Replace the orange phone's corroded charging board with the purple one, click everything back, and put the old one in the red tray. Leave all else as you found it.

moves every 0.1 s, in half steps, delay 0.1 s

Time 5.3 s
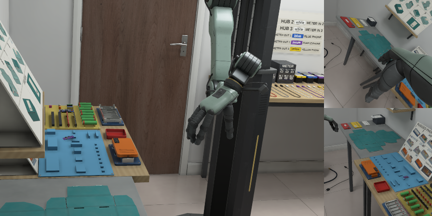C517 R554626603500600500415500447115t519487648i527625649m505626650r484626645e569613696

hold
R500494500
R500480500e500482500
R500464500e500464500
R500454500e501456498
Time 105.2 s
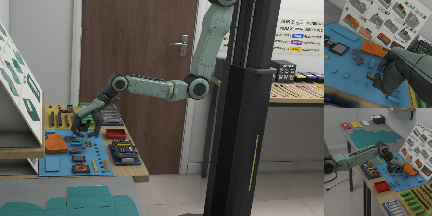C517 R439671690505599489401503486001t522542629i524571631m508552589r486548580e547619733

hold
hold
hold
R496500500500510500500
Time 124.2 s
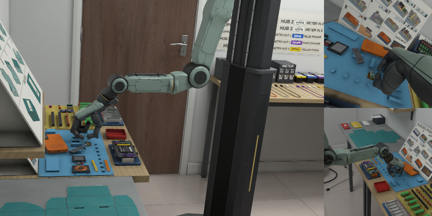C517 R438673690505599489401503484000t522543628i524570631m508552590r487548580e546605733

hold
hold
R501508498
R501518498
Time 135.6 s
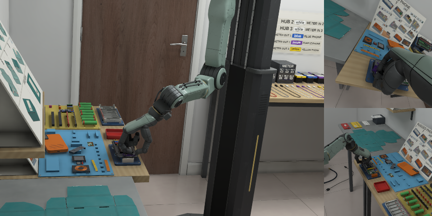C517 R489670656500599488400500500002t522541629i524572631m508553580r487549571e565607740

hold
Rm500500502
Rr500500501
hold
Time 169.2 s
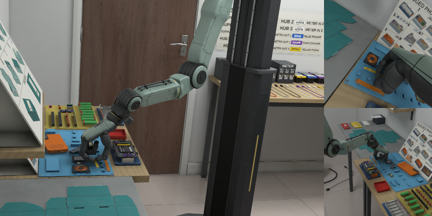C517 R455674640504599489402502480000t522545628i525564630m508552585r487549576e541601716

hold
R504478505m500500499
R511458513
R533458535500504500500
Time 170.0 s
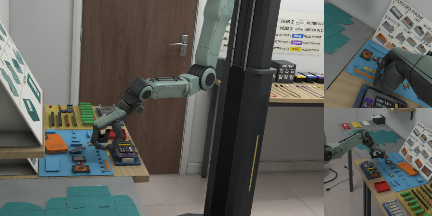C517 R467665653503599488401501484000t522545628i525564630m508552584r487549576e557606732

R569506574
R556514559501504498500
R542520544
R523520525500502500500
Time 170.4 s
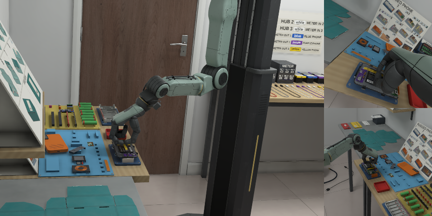C517 R481667668503599488401502488000t522545628i525564630m508552584r487549576e570606745

R507518508
R500512500
hold
hold
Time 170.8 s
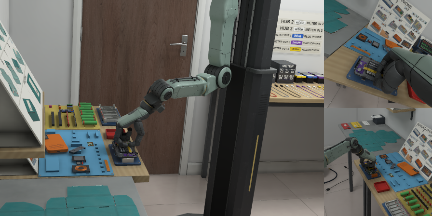C517 R482670670503599488401502488000t522545628i525564630m508552584r487549576e571606746

hold
hold
R500502500500502500500
hold
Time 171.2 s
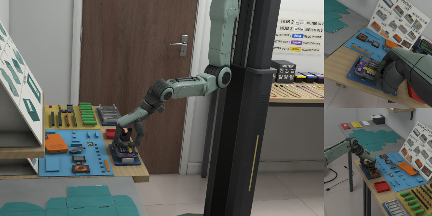C517 R482670670503599488401502489000t522545628i525564630m508552584r487549576e571606746

Rt500499500i500501500
hold
Rt500498500i500502500
Rt500498500
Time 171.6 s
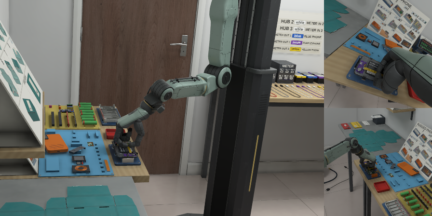C517 R482670670503599488401502489000t522545628i525565630m508552584r487549576e571606746

Rt500495500i499504500
Rt500494500
hold
hold
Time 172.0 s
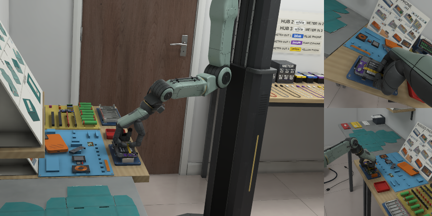C517 R482670670503599488401502489002t522540628i525568630m508552584r487549576e571606746

Rt500500501i500501500
hold
Rt500501500
Rt500501500
Rt500501500
R500500500t500501500
R500494500
R500488500t501502501i500501501m500500505r500500504
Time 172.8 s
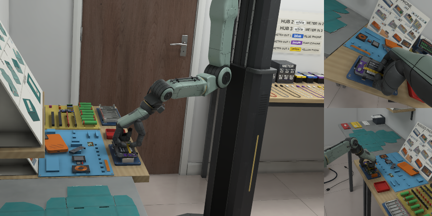C517 R483669670503599488401502489002t522540628i525569630m508552584r487549576e571606746

R498488499502496501500t501502500i500500501
R497494498502492504500i500499500m500500502r500500501
R496500495501490505500t500501500i499500500m499500501r500500501
R496502495501490505500i500501500
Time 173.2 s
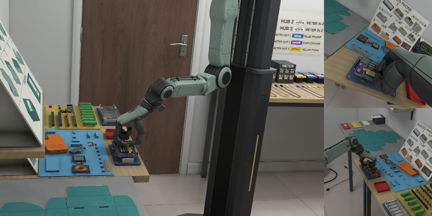C517 R482668669501599489401499484000t523542628i524569630m508552588r487549578e571606746

R495500497502492504500m500500501
R497500498501492505500
R498504496501492505500
R498508496502492504500
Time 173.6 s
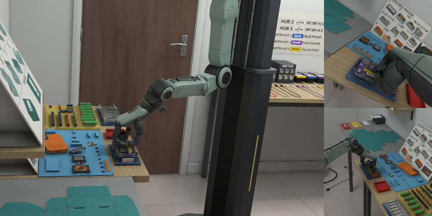C517 R481668669498600491403496478000t522542629i525570631m508552589r487549580e571606746

R497510498
R500512500
R502516501
R500518500
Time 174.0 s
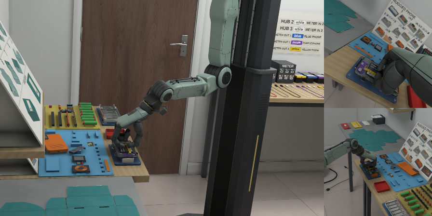C517 R481670668497600491403495476000t522543627i525570631m508552589r487549580e571606746

R499510502500500500500
R499500502
R498494499t499499503
R500490500
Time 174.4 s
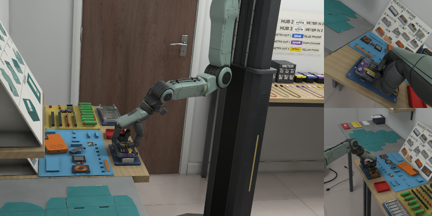C517 R481669668498600491403495476000t522542629i525571630m508552589r487549580e571606746

hold
R502496501t500500499
R500498500
hold
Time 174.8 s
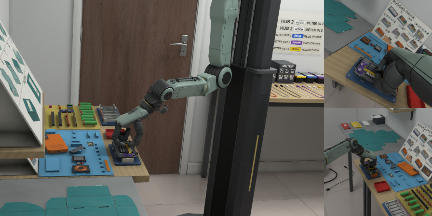C517 R481668669497600491403495476000t522542629i525571630m508552589r487549580e571606746

R498500496
R492496486500502500500
R484492472499504497500t500498500i499502500
R470494451499506495500
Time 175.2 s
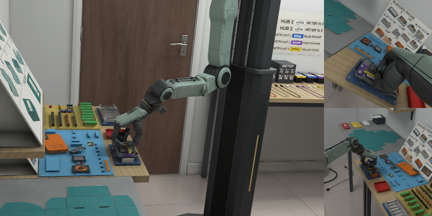C517 R479667666498600491403496477001t522542629i524571630m508552589r487549580e568607743

R460498433498508492500
R456500424498510492500
R456502424498510492500
R462514433499510493500
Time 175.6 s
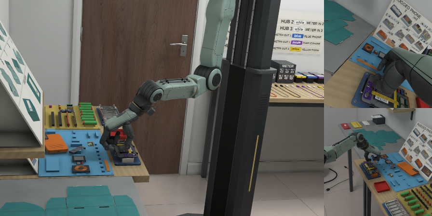C517 R470668650503599490401502484003t522540629i524572631m508552589r487549580e555606729

R471526446499508495500
R483532470
R493528489
R498516499
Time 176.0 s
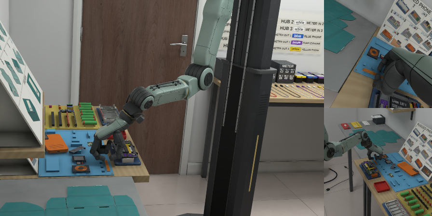C517 R466674642506599489401505488003t522540629i524572631m508552589r487549580e548604720

hold
hold
hold
R499510502501500498500
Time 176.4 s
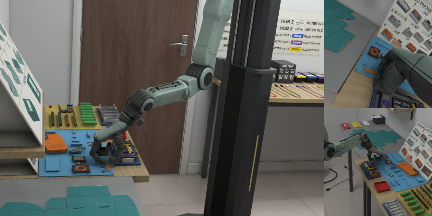C517 R466674642505599489401504488003t522540629i524572631m508552589r487549580e548604720

R501518503t500503500i500498500
R502514501t501506500i501495500
hold
R500500500500502500500t500504500i500495500
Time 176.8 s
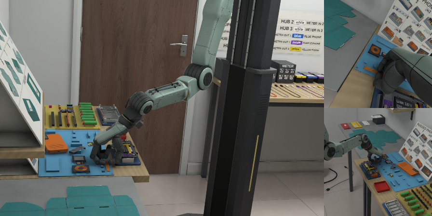C517 R466677642506599489401505488000t522545629i525569631m508552589r487549580e548603720

Rt500499500i500499500
Rt500500499i500499499m500500498r500500499
R500500500m500500497r500500497
R500494500t500502499i500498499m500500497
R500488500499500502500m500500498r500500498
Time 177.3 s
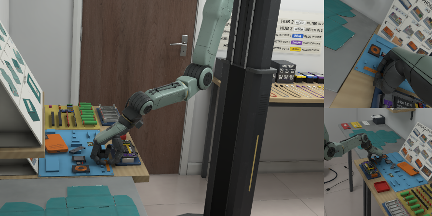C517 R466677642506599489401505489000t522544629i525568630m508552587r487549578e548603720

R500486500r500500498
R500488500m500500499
R500492500
hold
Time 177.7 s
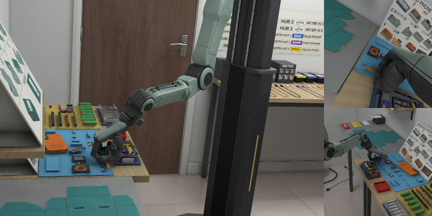C517 R466674642505599489401504489000t522545628i525567630m508552585r487549575e548604720

R500500500
hold
R500496500
R503476506
R509458517
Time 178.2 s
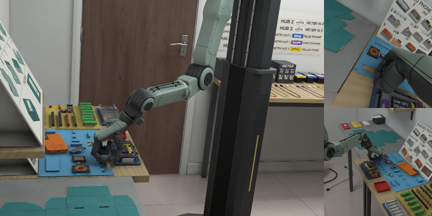C517 R466673642506599489401504489000t522545628i525567630m508552585r487549575e549604721

R523460545500498500500
R538472575
R548486589
R549498592
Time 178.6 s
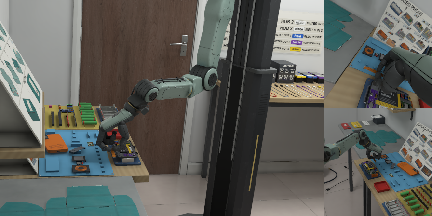C517 R472665654505599489401504488000t522546628i525567630m508552585r487549575e559606734

R539512577500498500500
R528520555
R515522529
R504518509
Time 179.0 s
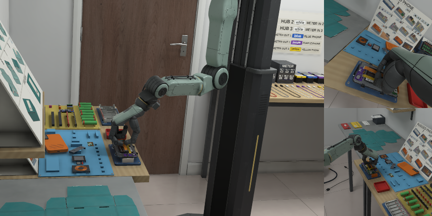C517 R480668669505599488401504487000t522546628i525567630m508552585r487549575e569606743

R500510500
hold
hold
hold
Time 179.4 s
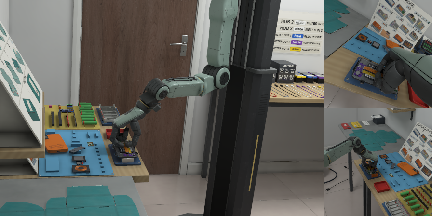C517 R480669669505599489401504487000t522545628i525566630m508552585r487549575e568606743

R500502500501498498500
hold
R500502500500498500500
R500502500
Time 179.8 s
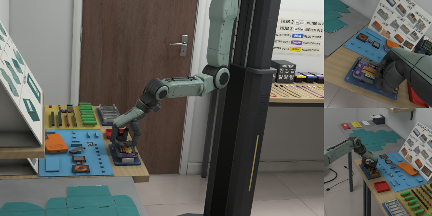C517 R480670669506599489401504486000t522545628i525566630m508552585r487549575e568607743

Rt500499500i500501500
hold
Rt500498500i500502500
hold
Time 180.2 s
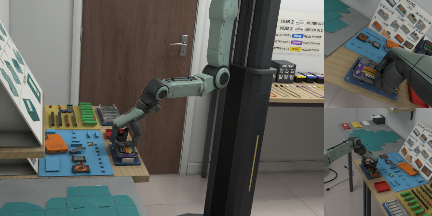C517 R480670669506599489401504486000t522545628i525567630m508552585r487549575e568607743

Rt500496500i499504500
Rt500494501i499505501
Ri499505501
Rt500496501
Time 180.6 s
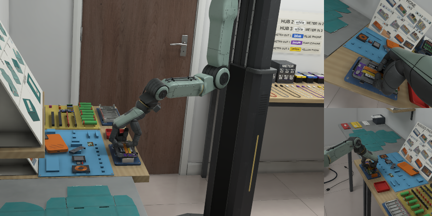C517 R480670669506599489401504486002t522541628i524571630m508552585r487549575e568607743

hold
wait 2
R500494500
R500488500t500501501i500500501m500500504r500500505
R497490498500496504500t500502500r500500504
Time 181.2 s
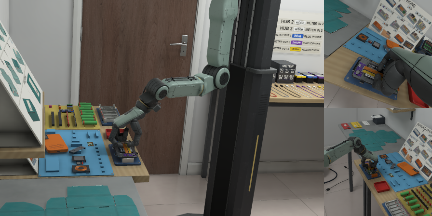C517 R480669669506599489401504486005t522539629i524573630m508552585r487549575e568607743

R496496495502492508500t500503500i500499500m500500501r500500501
R496498495502492508500t500503500i500497500m500500501r500500501
R496500495502492508500t500501499i500499499r500499500
R495502497502492508500i500499499m500500499r500500499
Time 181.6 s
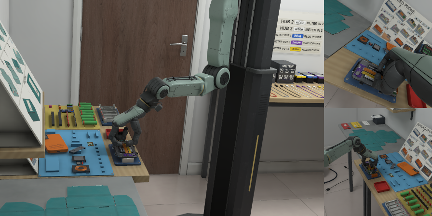C517 R479668668501600490402499481001t522542629i524571631m508552588r487549579e569606744

R495504497502492508500t500499500i500499500m500500501r500500501
R497510498t500501500m500500499r500501500
R500516500t500501500i500499500m500500498r500500499
R500516500t500501500m500500501r500500501
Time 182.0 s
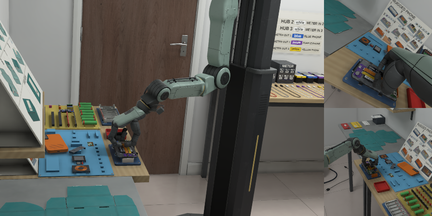C517 R478669668497600491403495476000t522542628i524570630m508552588r487549579e569606744

R500518500i500499500m500500501r500500501
R498510499i500499500m499500500r500500499
R498500499m500500498r500500497
R498494499m500500497r500500497
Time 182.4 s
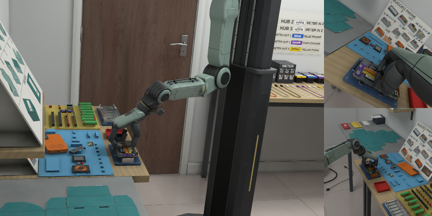C517 R478670668497600491403495476000t522543627i524569630m508552588r487549578e569606744

R500490500i500501500m500500502r500500502
Rt500500501
hold
R499498502
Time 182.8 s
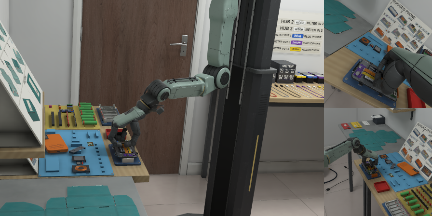C517 R478668668497600491403495476000t522543628i524570630m508552589r487549579e569606744

hold
R497500498
R487496490
R471492479498502499500t500498500i499502500
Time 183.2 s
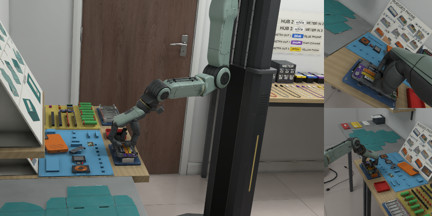C517 R477668668497600491403495476000t522542629i524570630m508552589r487549579e568607743

R449494464498502496500t500495500i499505500
R431498452499504495500t500492500i499507500
R422498447500506496500t500494500
R421498444499506497500
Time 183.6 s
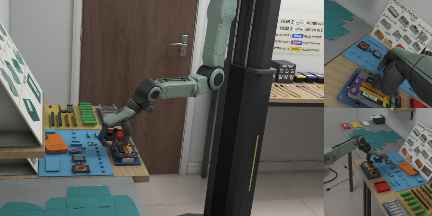C517 R465667659500600490402498479009t522536629i523576630m508552589r487549579e555606731

R421498444497506498500
R422500447497506498500
R428508452499504497500
R439516458499504497500
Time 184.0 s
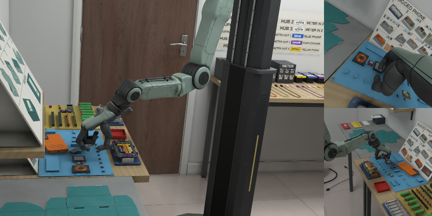C517 R448668647502599489401500483011t522535629i523578630m508552589r487549579e538601717

R463524472
R486526488
R498518499
hold
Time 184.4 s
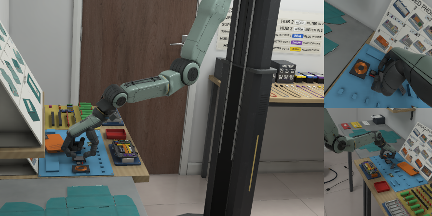C517 R441673641504599489401502484011t522535629i523578630m508552589r487549579e532597712

hold
hold
R502506488
R504510477497498501500
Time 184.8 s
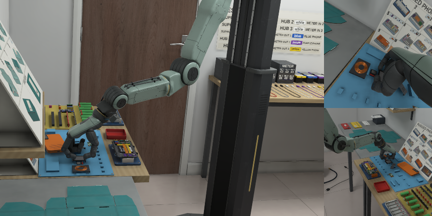C517 R441673641503599489401501484011t522535629i523578630m508552589r487549579e532597711

R504514481
R504518493
hold
R500502500
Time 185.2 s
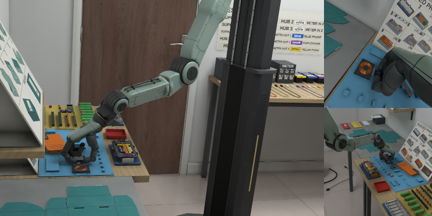C517 R442677638503599488401501483011t522535629i523578630m508552589r487549579e531597710

hold
Rt500502500i500499500
Rt500505500i500495500
hold
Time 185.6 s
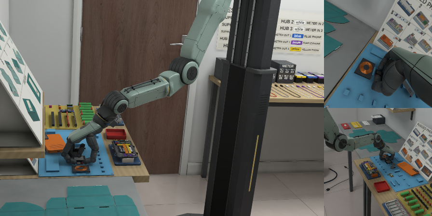C517 R442676638503599488401501483009t522537629i523576630m508552589r487549579e531597710

Ri500495500
Rt501500499i501498499
Rt501505496i501493496m500500497r500500497
R500502500t501511494i502489494m500500496r500500496
Rt501513494i502488494m500500496
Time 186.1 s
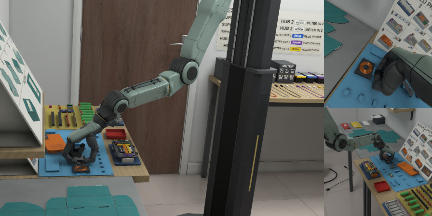C517 R442676638503599488401501483008t522537629i524574630m508552588r487549578e531597710

Rt501514494i502487494m500500496r500500497
R500494500m500500496r500500497
R500488500m500500496r500500497
R500486500m500500496r500501497
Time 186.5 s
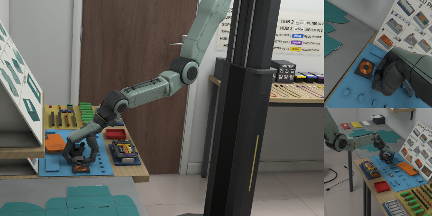C517 R442676638503599488401501483008t522537629i524574631m508552582r487549574e531597710

R500488500m500500496r500501497
hold
R500498500m500501497r500501497
hold
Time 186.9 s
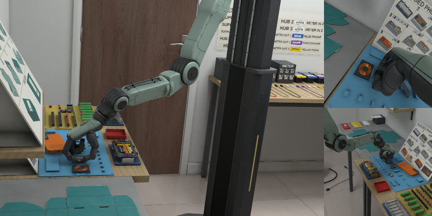C517 R442674638503599488401501483008t522537629i524574631m508552578r487550570e532597710

hold
R509478505m500501499r500501499
R522460510
R553464521
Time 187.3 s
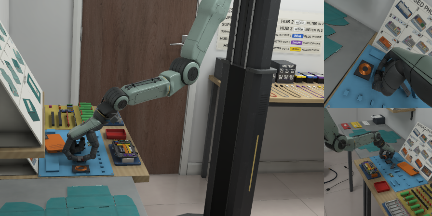C517 R443670639503599487401501483008t522537629i524574631m508554576r487551568e535599712

R582480530
R598492538
R599498540
R596502538501500498500
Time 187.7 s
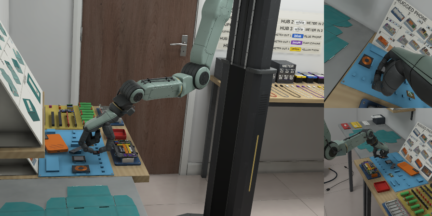C517 R461666646502599487401500483009t522537629i524574631m508554575r487551568e551605725

R587504533
R566508526
R542510515
R519508506
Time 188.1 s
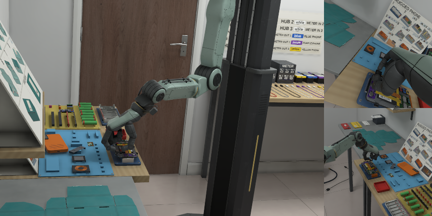C517 R477667653502599488401500484009t522537629i524574631m508554575r487551568e561607735

hold
hold
hold
R502504501
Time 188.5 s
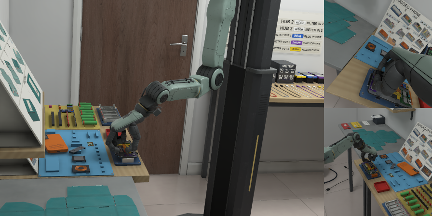C517 R478668653503599488401501484009t522537629i524574631m508554575r487551568e561607735

R502508501t502515493i503486493
R500510500
R498508499t501512495i502489495
Rt500504498i500496498
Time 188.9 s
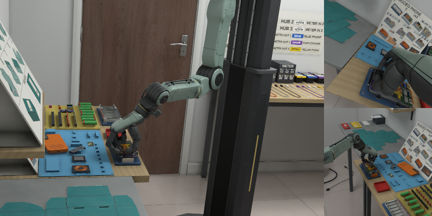C517 R478669653503599488401501483008t523537629i525574631m508554575r487551568e561607735

Rt499500500i499500500
Rt500499500i500501500
Ri500502500
Rt500498500
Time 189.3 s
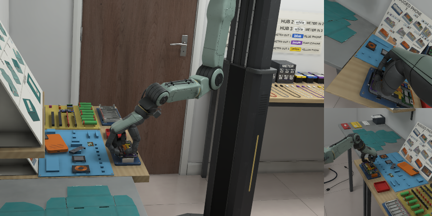C517 R478670653503599488401501484010t522536629i524575631m508554575r487551568e561607735

Ri499503500m500499506r500498505
Rm500498509r500497508
Rm500499510r500497508
R500496500m500500507r500499506
